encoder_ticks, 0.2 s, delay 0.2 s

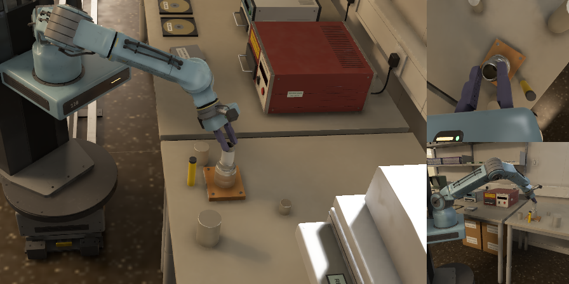R joints 37 60 64 88 -104 51 -135, 750 -24 156, 61 -2 -79, -2 -100 0, 24. Torso joints 420. Base. Camera 1343 -964 1130, -42 63 -66, 78 62 8
2465,2725,2781,3050,868,2629,516,24,420,0,0,2048

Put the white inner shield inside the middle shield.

2461,2761,2764,3064,805,2612,572,0,420,0,0,2048
